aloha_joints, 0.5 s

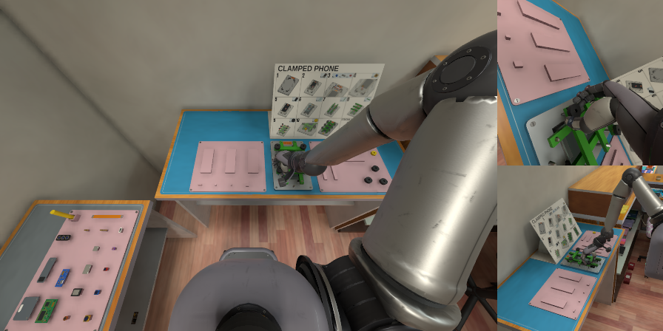R joints 140 15 4 131 -16 22 -18, 431 -118 57, -1 1 -100, 91 41 -1, 27, tips 12 19 105, 20 58 105, 5 59 105, -9 36 47. Torso joints 831. Base. Head 0 59. Camera 119 -2 603, 52 0 -86, 0 -100 0
[2.450, 0.260, 0.071, 2.280, -0.284, 0.387, -0.307, 0.34, 0.012, 0.019, 0.105, 0.020, 0.058, 0.105, 0.005, 0.059, 0.105, -0.009, 0.036, 0.047, 0.831, 0.000, 0.000, 0.000, 0.002, 1.029]

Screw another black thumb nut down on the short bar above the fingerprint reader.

[2.030, 0.954, 0.707, 1.891, -0.744, -0.661, -1.221, 0.38, 0.013, 0.018, 0.104, 0.020, 0.060, 0.105, 0.005, 0.061, 0.105, -0.009, 0.034, 0.054, 0.831, 0.000, 0.000, 0.000, 0.001, 1.029]
